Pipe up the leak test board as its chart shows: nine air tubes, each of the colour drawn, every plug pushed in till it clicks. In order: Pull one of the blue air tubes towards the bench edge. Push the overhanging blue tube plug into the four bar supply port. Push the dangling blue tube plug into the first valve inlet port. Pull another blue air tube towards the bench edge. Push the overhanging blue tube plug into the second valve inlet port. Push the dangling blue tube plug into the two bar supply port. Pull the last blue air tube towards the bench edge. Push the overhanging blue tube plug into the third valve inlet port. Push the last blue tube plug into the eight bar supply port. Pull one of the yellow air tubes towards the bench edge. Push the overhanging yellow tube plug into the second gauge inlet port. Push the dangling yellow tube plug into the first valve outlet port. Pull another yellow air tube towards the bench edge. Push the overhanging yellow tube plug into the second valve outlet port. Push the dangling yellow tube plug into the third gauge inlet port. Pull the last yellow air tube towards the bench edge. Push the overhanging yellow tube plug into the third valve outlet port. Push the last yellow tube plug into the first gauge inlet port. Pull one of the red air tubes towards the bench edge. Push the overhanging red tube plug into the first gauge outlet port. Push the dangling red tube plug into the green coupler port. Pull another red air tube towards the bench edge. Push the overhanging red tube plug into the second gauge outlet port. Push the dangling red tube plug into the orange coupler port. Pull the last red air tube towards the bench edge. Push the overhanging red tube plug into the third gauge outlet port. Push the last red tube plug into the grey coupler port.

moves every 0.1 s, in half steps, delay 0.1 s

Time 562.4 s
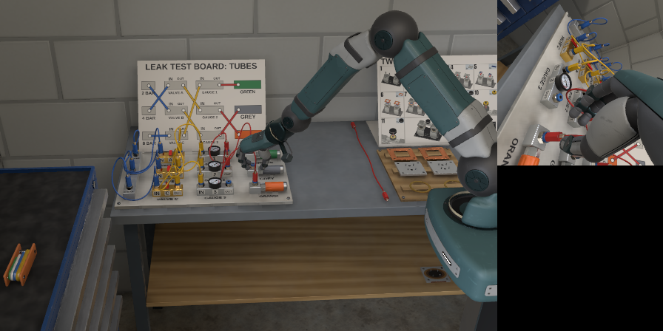C531 R504718617506593537403497522026t515527624i524567625m506568625e575604559

R542426514481514485500
R554450526477518480500
R560468536475522479500
R561476538475522479500
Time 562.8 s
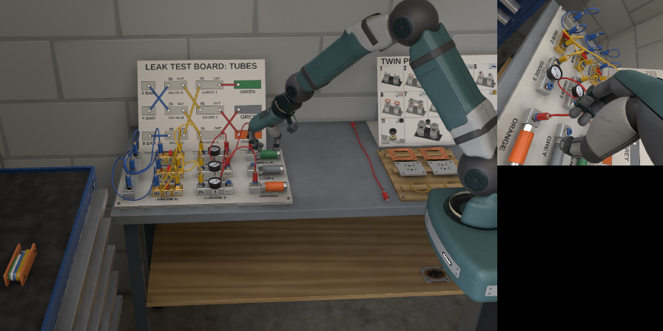C531 R514704620519595523406511531026t515526624i524567625m506568625e584596555

R564480538474524481500
R564484538474524481500
R563484539474524481500
R563484539474522481500
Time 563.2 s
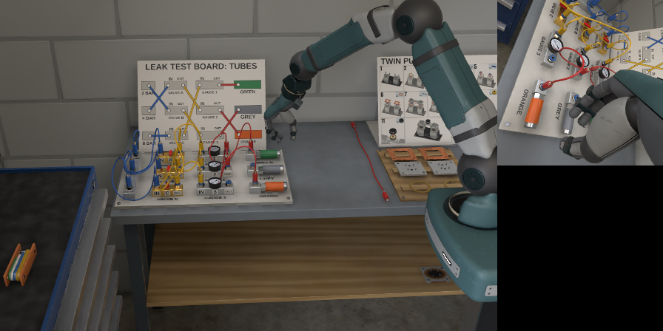C531 R528700627535594499416532544026t515526624i524567625m506568625e587597561

R564484538476522482500
R564484538476524482500
R562486537475524484500
R560486536475524484500
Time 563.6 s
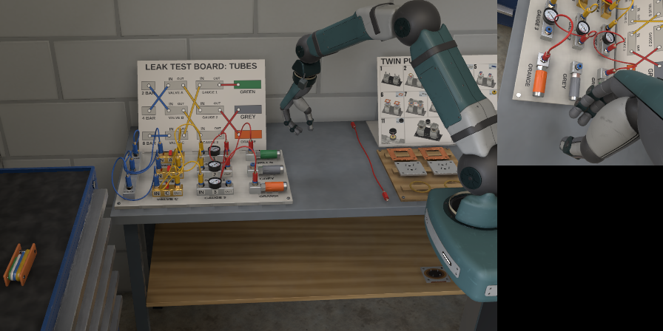C531 R540697632543588479427548549026t515526624i524567625m506568625e588600566

R548488529480518487500
R535492519487514491500
R518496510493508496500
R505498503496502498500
